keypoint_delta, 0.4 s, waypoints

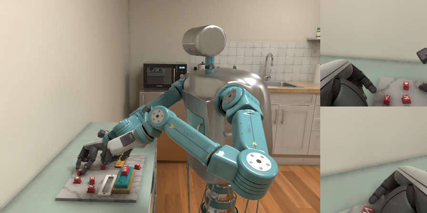R -294 454 903, -44 80 -41, -68 0 73, 19, tips 15 22 125, 15 67 126, 6 44 67. L -144 360 773, -31 82 48, 84 -1 55, 29, tips 15 -16 124, 15 -77 125, 7 -43 74. Base. Camera 490, 0 23 97, 100 -1 0

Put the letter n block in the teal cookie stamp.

R496484504516499488498499497t501494500i500510500m500500506 L500500500496500499503500503t500500500i500500500m500500499 B499500500
